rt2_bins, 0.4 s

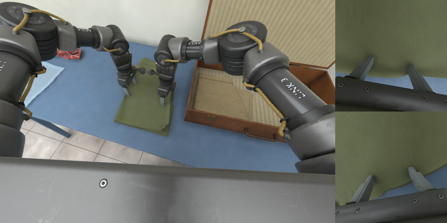R 550 38 20, 1 5 -100, 97 -25 0, 80. L 600 231 19, 0 0 -100, -97 25 0, 80. Base. Head 3 60. Camera 117 4 610, 50 3 -87, 5 -100 0

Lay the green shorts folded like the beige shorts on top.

0 128 128 124 128 128 128 86 128 129 125 128 128 128 88 128 128 128 128 128
